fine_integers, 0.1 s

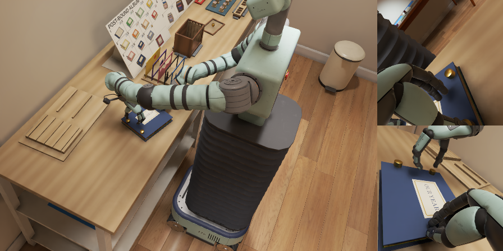R 371 33 35, -8 34 -94, 88 47 9, 0, tips 15 34 104, 20 47 106, 4 40 103. L 444 172 55, 0 0 -100, 100 -4 0, 44, tips 18 -4 105, 20 -60 106, 5 -60 105. Base. Camera -69 1115 1322, 17 -62 -76, -91 -40 11
37064,3287,3533,-14583,-24773,-3699,0,1473,3357,10425,1957,4661,10577,436,3998,10271,44404,17219,5517,22645,21720,-6,4365,1810,-402,10524,1964,-6031,10553,505,-6022,10544,0,0,0

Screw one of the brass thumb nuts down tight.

36943,3226,2681,-14622,-24729,-3521,0,1314,3198,10465,1969,4594,10528,436,4198,10371,44890,17418,5963,19245,24906,-42,4105,1711,-1102,10524,1963,-6051,10557,502,-6029,10541,-13,5,5
